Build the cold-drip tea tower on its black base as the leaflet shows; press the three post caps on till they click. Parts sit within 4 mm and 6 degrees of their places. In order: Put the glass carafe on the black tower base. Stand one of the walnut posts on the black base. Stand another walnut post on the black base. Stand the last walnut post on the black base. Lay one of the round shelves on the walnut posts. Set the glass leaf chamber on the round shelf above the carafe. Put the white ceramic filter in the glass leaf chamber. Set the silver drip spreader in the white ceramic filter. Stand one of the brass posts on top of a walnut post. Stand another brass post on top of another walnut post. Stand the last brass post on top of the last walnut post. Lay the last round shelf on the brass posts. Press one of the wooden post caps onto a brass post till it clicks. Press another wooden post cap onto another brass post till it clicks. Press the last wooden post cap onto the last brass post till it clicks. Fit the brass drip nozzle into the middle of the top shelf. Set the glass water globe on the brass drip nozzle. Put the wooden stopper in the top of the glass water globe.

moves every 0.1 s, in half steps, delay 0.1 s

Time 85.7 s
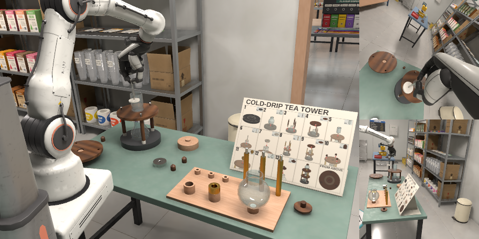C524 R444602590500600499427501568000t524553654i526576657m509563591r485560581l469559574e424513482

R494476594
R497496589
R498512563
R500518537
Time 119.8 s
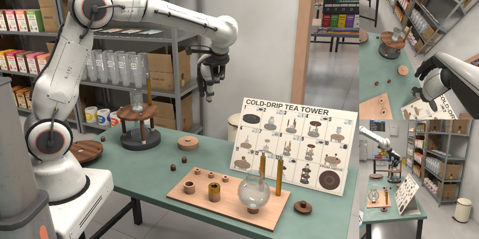C524 R524606545499600503481497598035t521539676i533595678m509595678r486557593l470556585e444516469

R568540422
R567540423
R568540422497500498500
R568540422
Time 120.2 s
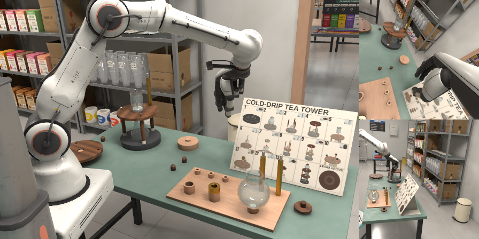C524 R539615528499600502481498598035t521539676i533595678m509595678r486557593l470556585e455521466

R568540422
R567540423
R566540422
R563540428
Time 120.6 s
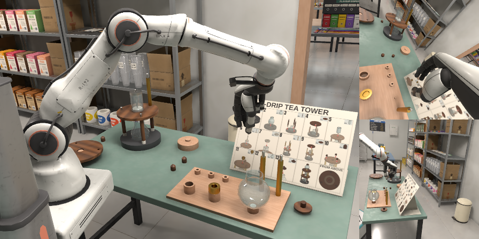C524 R554624511499600501481498598035t521539676i533595678m509595678r486557593l470556585e467530462

R556536435497500498500
R540530451
R524524470
R510512487
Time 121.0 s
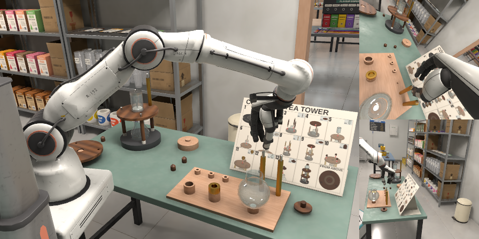C524 R565632498499600501481499598035t521539676i533595678m509595678r486557593l470556585e477541457

hold
hold
hold
hold
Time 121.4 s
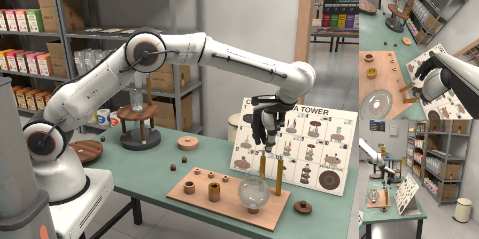C524 R566633497500600500481500598035t521539676i533595678m509595678r486557593l470556585e479542457

hold
hold
R496498502
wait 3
R498516499t500504500i500495500m500495500
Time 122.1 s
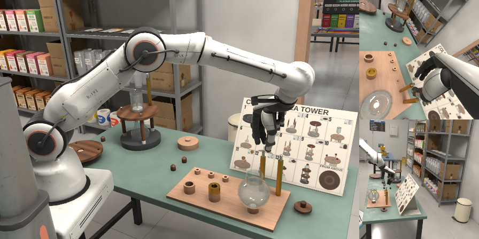C524 R566633498500600500481500598035t521539676i533595678m509595678r486557593l470556585e478542457

R499534502
R497552501i500495500m500495500
R497556501t500503500i500495500m500495500
R498550499i500495500m500495500
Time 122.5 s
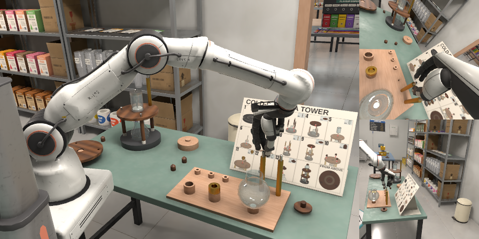C524 R566640498500600500481500598026t521542676i533590678m509590678r486557593l470556585e480544457

R498538499t500503501i500495500m500495500
R498520499t500503501i500495500m500495500
Rt500504500i500495500m500495500
Rt500506500i500495500m500495500
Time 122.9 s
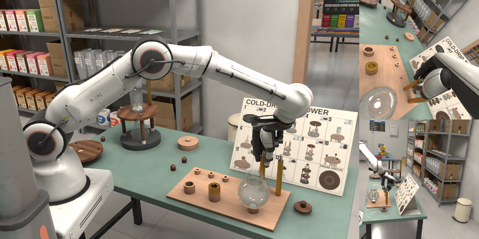C524 R566649498499600500481500598016t522546677i534583678m509583678r486557593l470556585e482547457

Rt500506500i500494500m500495500
Rt500501500i500499500m500494500
Rt500505498i499497498m500498498
Rt501511496i499495497m500497497r500501497l500500497
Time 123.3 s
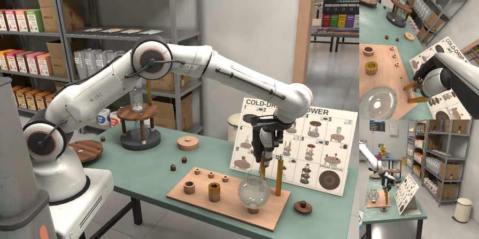C524 R566649498500600500481500598009t521548678i534580679m509578679r486557593l470556585e482547457

Rt501513496r500500496l501500496
R497494501i499494498m500496498r500500496
R497478501r500500496l501501496
R497460501r500501496
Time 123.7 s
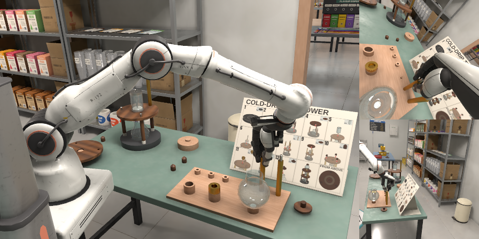C524 R566649498500600500481500598007t522550676i534580678m509578677r486557590l470556581e482547457

R495454501i498493498r500501496l500501497
R489460507t501512497m500495498r500501496l500501497
R468468523t501513496i498492498r500501496l500501497
R446468541502502501500t501515495i498491497m499494497r500501496l500501497
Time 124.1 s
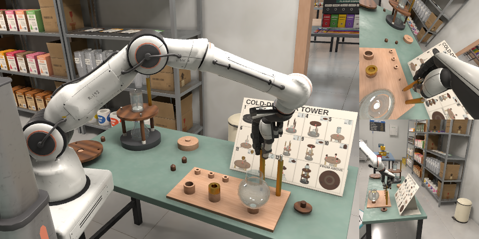C524 R565641498500600500481500598007t522550676i534580678m509578677r486557585l470558577e479543458

R428466553l500501497
R418464561r499502498
R413466563t502514496
R413468563
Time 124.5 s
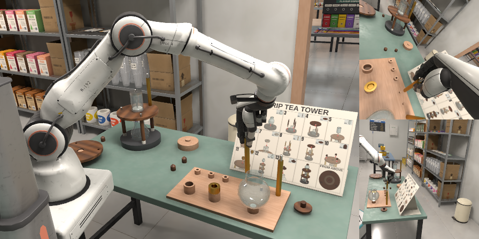C524 R551634509500600501482499598006t521551676i534580678m508578677r486559581l469559573e468531461

R413468563r500502499
R411470562
R412470560
R411470562502500501500
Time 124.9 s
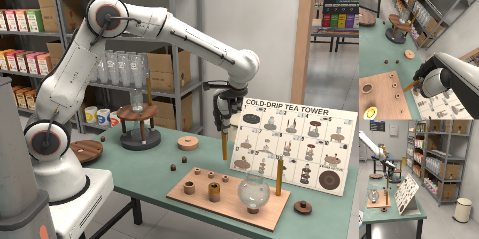C524 R532628523500600500482500598006t521551676i534579678m508578677r486561580l469559573e453520465

R411470562
R412470560
R410470559
R408470560
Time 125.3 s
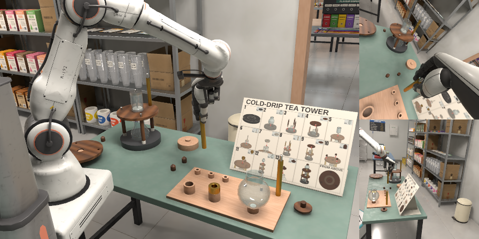C524 R513622536500600500482500598006t521551676i534580678m508578677r486561580l469559573e439513466

R410470556
R409470558503500502500
R410472556
R410472556
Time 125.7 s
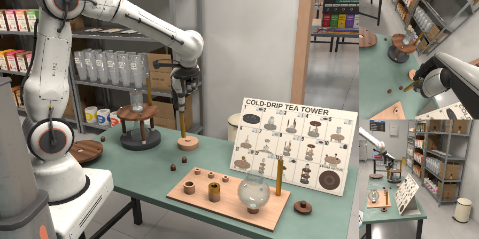C524 R493616550500600501482499598006t521551676i534580678m508578677r486561580l469559573e427509464

R410472556502498501500
R410472556m500495498
R409472558
R410474559503498502500
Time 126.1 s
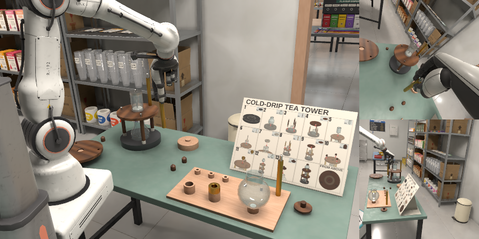C524 R474610562500600501482499598006t521551676i534580678m508578677r486561580l469559573e418507462

R411476562
R415476564
R416478569
R419482573
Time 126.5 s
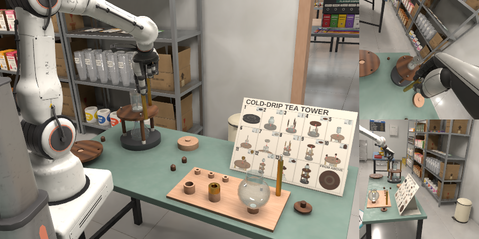C524 R454605576500600501481499598006t521551676i534580678m509578677r486561580l469559573e414507461

R425484577
R430488582503500502500
R435492585
R437494589
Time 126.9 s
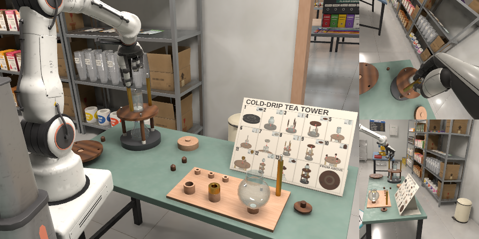C524 R437602593500600501481499598006t521551676i534580678m509578677r486561580l469559573e414508468

R447498587504500500500
R456504581
R470510559i498490496m500496498
R482512538
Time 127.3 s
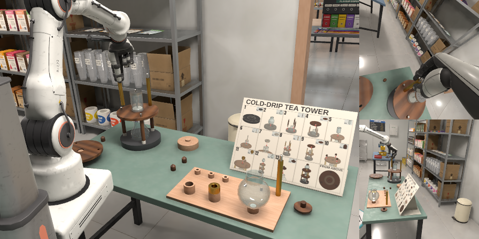C524 R425602611500600501481499598006t521551676i534580678m509578677r486561580l469559573e414512482

R496506519
hold
R504498498
hold
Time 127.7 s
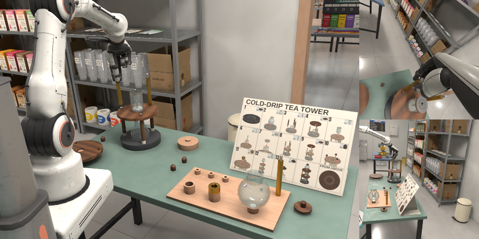C524 R422604617500600502481498598006t521551676i534579678m509578677r486561580l469559573e414513486

hold
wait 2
R502498497
R503498495
hold
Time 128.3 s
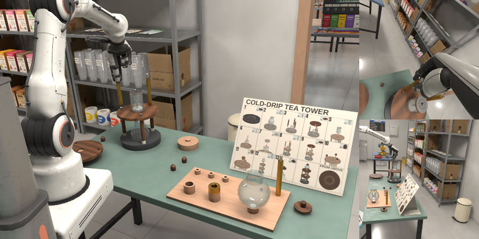C524 R423604617500600503481497598006t521551676i534579678m509578677r486561580l469559573e414513486

Rt503514495i497490496
hold
R501498498
R502500497
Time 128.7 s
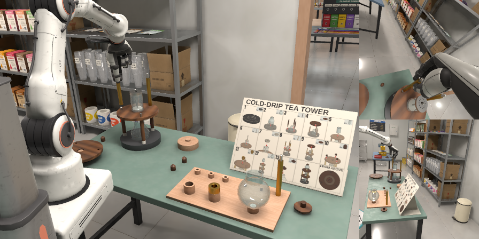C524 R423604617500600503481497598006t522551676i534579678m509578677r486561580l469559573e415513486

R503504495501500503500
R504508493500500504500
R503512495
R502514497
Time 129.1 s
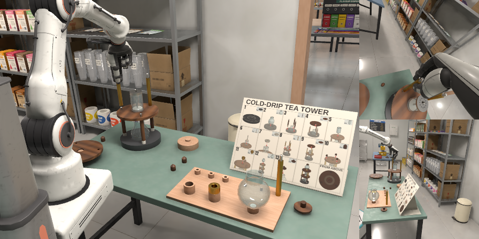C524 R423606616498600503481497598006t522551676i534579678m509578677r486561580l469559573e415513486

R501516498
R501516498
R499516497
R499512497
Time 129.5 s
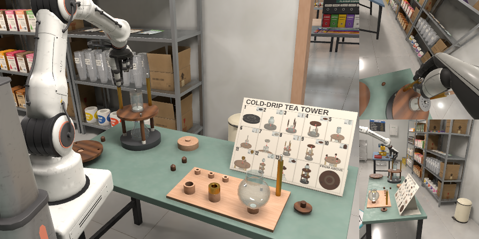C524 R423610616498600503481497598006t522551676i534579678m509578677r486561580l469559573e415514487

hold
hold
Rt502511497i498492497m500497499
Rt501504499i499497499m500499500
Rt500499500i500501500m500501500
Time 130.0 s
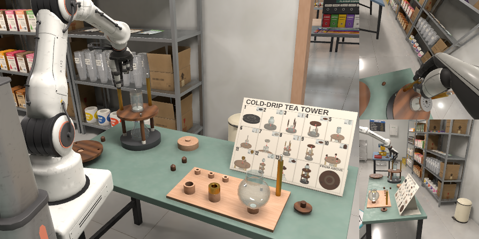C524 R423611616498600503481497598006t522551676i534579678m509577677r486561580l469559573e415514487

Rt500499500i500501500m500501500
Rt500498500i500502500m500502500
Rt500498500i500502500m500503500
Rt500495500i500506500m500507500r500499501l500499501
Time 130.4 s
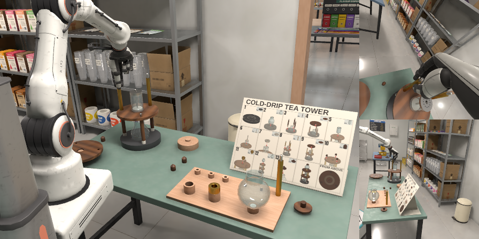C524 R423611616498600503481497598011t522548676i534582678m509579677r486561580l469559573e415514488

Rt500492500i500509500m500511500r500496504l500499502
Rt500495500r500497509l501497507
R501498498m500505501r500500507l501499505
Rr500500504l501499503
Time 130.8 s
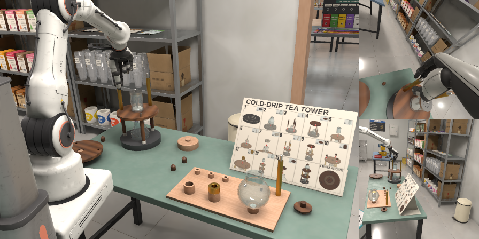C524 R423611616498600503481497598027t521541676i534590678m509590677r486557584l469557576e415514487

Rr500500503l501500502
Rr500500503l500500502
Rr500500503l500500502
Rr500500503l500500502
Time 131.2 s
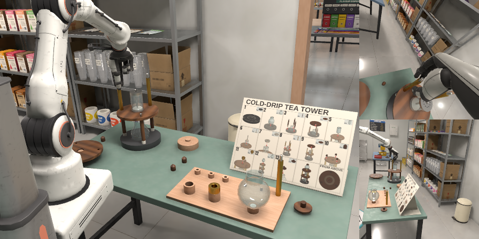C524 R423611616498600503481497598029t521541676i534591678m509591678r486558590l469556580e415514488

R499496497t500498501i500503500m500503500l501500502
R499480497t500497501r500499502l501500502
R501460498t500498500m500503500l501500502
R501444498l500499502
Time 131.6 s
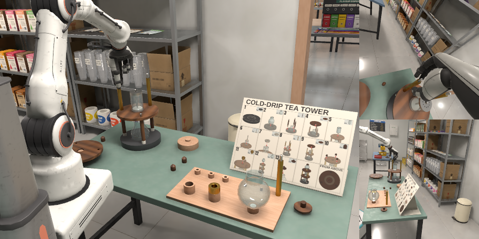C524 R423609616498600503481497598033t521539677i534594678m509594678r486557593l470556583e415514487

R502438497
R507442492
R515452486500502500500
R534468469
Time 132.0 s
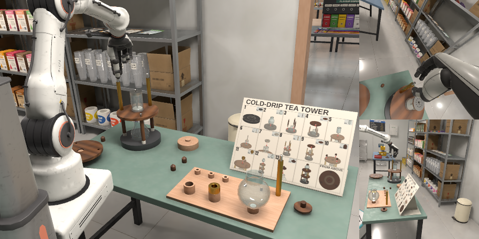C524 R424597615498600503481497598034t521539677i534594678m509595678r486557594l469555585e415512484

R558482452498504499500
R575494437497506501500
R582502430499506502500
R585508429500506500500
